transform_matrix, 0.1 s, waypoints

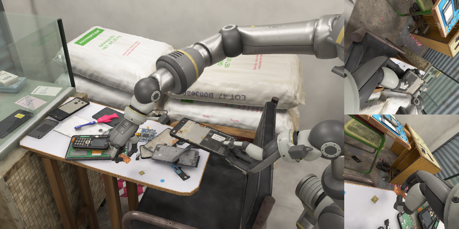R 774 -404 47, 1 0 -100, 97 23 1, 8, tips 14 24 90, 15 53 92, 5 36 58, -8 35 51, -18 34 46. L 625 -168 210, 54 -84 10, -19 -1 98, 0, tips 13 -33 104, 17 -47 106, 3 -45 105, -11 -42 102, -23 -41 92. Camera 958 218 644, -39 -72 -57, -88 47 0
right matrix: -0.230 0.973 0.014 0.774 0.973 0.230 0.003 -0.404 0.000 0.014 -1.000 0.047; gripper: 0.008; thumb: 0.014 0.024 0.090; index: 0.015 0.053 0.092; middle: 0.005 0.036 0.058; ring: -0.008 0.035 0.051; little: -0.018 0.034 0.046
left matrix: 0.819 -0.194 0.540 0.625 0.549 -0.008 -0.836 -0.168 0.166 0.981 0.100 0.210; gripper: 0.000; thumb: 0.013 -0.033 0.104; index: 0.017 -0.047 0.106; middle: 0.003 -0.045 0.105; ring: -0.011 -0.042 0.102; little: -0.023 -0.041 0.092

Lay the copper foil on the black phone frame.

right matrix: -0.215 0.977 0.013 0.766 0.977 0.215 0.004 -0.391 0.001 0.013 -1.000 0.096; gripper: 0.005; thumb: 0.015 0.026 0.090; index: 0.015 0.050 0.091
left matrix: 0.822 -0.198 0.534 0.624 0.542 -0.018 -0.840 -0.168 0.176 0.980 0.093 0.210; gripper: 0.001; thumb: 0.014 -0.052 0.096; index: 0.017 -0.033 0.100; middle: 0.004 -0.041 0.103; ring: -0.010 -0.038 0.101; little: -0.023 -0.043 0.092
